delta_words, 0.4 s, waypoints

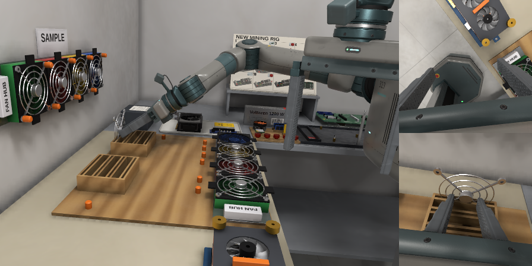R -223 318 984, -81 59 5, 6 0 100, 46. L 216 159 446, 0 100 0, -83 0 55, 128. Base. Camera 385, 2 30 95, 100 -6 0

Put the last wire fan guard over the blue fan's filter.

R right 0 close 30 L right 0 tipaway 0 B500500500
